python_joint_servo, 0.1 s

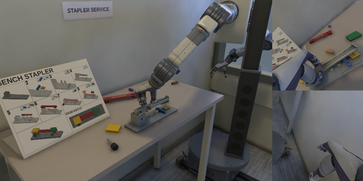R joints -56 -2 39 110 75 -50 -79, 101 -380 710, 0 0 -100, 97 26 0, 96, tips 15 -12 123, 21 106 124, 4 106 125, -13 107 122, -28 104 102. L joints 0 93 -56 51 2 54 74, 307 742 883, 0 -1 -100, -94 34 -1, 15, tips 15 -31 124, 23 -61 125, 6 -61 125, -10 -43 56, -22 -42 51. Torso joints 759. Base. Camera -40 1607 1339, 39 -84 -38, -91 -42 0
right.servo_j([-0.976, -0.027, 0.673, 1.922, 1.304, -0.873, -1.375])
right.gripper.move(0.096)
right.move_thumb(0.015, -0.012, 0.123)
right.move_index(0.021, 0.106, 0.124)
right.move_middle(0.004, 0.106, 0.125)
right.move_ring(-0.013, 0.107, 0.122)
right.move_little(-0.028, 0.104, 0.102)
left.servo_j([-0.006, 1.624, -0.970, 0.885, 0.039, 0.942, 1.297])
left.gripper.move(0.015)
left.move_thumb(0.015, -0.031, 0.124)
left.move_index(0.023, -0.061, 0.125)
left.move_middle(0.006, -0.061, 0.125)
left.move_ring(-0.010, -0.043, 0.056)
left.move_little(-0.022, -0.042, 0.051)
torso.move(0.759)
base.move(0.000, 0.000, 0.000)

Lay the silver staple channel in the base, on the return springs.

left.servo_j([-0.004, 1.610, -0.965, 0.878, 0.030, 0.939, 1.296])
left.gripper.move(0.000)
left.move_thumb(0.018, -0.056, 0.114)
left.move_index(0.022, -0.047, 0.120)
left.move_middle(0.005, -0.050, 0.119)
left.move_little(-0.021, -0.041, 0.051)
